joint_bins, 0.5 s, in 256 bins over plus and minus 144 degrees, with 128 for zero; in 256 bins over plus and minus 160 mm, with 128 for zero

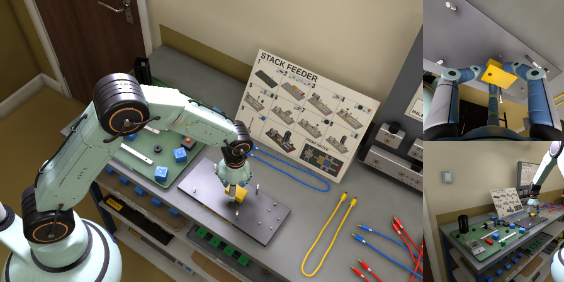R joints 35 30 103 4 43 53, 406 -286 970, 0 0 -100, -2 -100 0, 36, tips 0 -23 145, 24 13 146, -24 13 146. Torso joints 310. Base. Camera -181 -621 2104, 49 35 -80, 57 -82 -1

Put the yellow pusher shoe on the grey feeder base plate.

128 129 128 128 127 129 38 128 128 128 127 129 128 129 129 128 128 128 128 128
